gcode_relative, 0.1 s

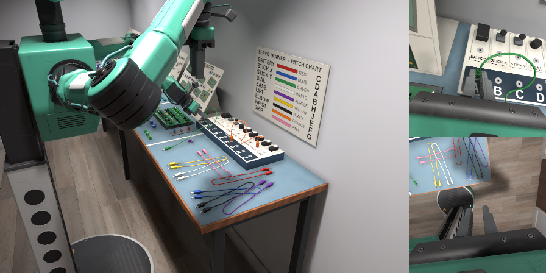R 372 -409 455, 0 0 -100, 0 -100 0, 19. L 665 143 71, 71 0 -70, 1 -100 0, 10. Base. Camera 26 -1152 669, 40 80 -44, 90 -44 0

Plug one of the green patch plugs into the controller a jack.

T2 G91 G1 X-0.1 Y-0.1 Z-4.9 A0.0 B0.0 C0.0 S0.0
